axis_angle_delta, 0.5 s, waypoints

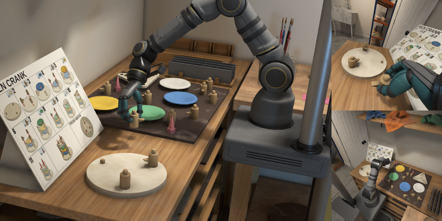R 455 188 963, -35 21 -91, 54 84 -1, 21, tips 13 22 104, 17 56 105, 3 56 105. Base. Camera -5 1542 1589, 24 -89 -39, -96 -28 6

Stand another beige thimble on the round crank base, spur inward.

position: 3.2 13.1 -2.2; rotation: 0.00 -0.04 -1.00 17.0; gripper: 0.6; thumb: 0.2 1.6 -0.5; index: 0.0 -1.1 -0.3; middle: 0.0 -0.5 -0.2
base: 0.0 0.0 0.0
